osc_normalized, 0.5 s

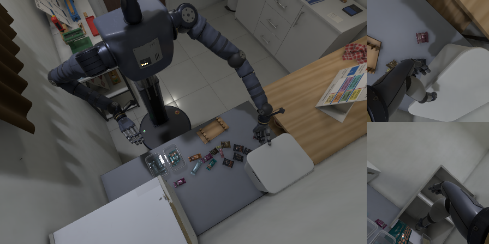R 326 -233 337, 79 4 -62, 61 13 78, 96, tips 15 -12 123, 21 106 124, 4 106 125, -13 107 122, -28 104 102. L 698 381 189, 86 -31 -40, 38 -13 92, 60, tips 15 -9 124, 24 -84 126, 6 -84 125, -10 -40 66, -21 -39 60. Base. Camera 744 -188 1274, -36 20 -91, 54 84 -3

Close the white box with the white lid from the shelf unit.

[0.000, 0.000, 0.000, 0.000, 0.000, 0.000, -1.00, 0.000, 0.000, 0.000, 0.000, 0.000, 0.000, 0.000, 0.000, 0.000, 0.000, 0.000, 0.000, 0.000, 0.000, 0.000, 0.004, -0.002, -0.061, 0.000, 0.000, 0.000, -0.25, 0.000, 0.000, 0.000, 0.000, 0.000, 0.000, 0.000, 0.000, 0.000, 0.000, 0.000, 0.000, 0.000, 0.000, 0.000, 0.000, 0.000, 0.000]
